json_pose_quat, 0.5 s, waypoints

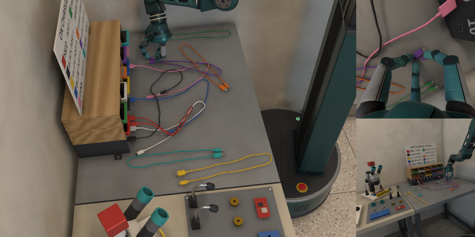R 551 -14 32, 19 5 -98, 60 -79 8, 22, tips 0 -15 153, 26 15 153, -12 7 152. Base. Camera 245 1081 1058, 13 -61 -78, -99 -14 -6
{"arm": {"position": [0.551, -0.014, 0.032], "rotation": [0.008, 0.942, 0.321, 0.099], "gripper": 0.022, "thumb": [0.000, -0.015, 0.153], "index": [0.026, 0.015, 0.153], "middle": [-0.012, 0.007, 0.152]}, "base": [0.000, 0.000, 0.000]}

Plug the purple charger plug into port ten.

{"arm": {"position": [0.552, -0.011, 0.014], "rotation": [-0.009, 0.945, 0.324, 0.037]}}
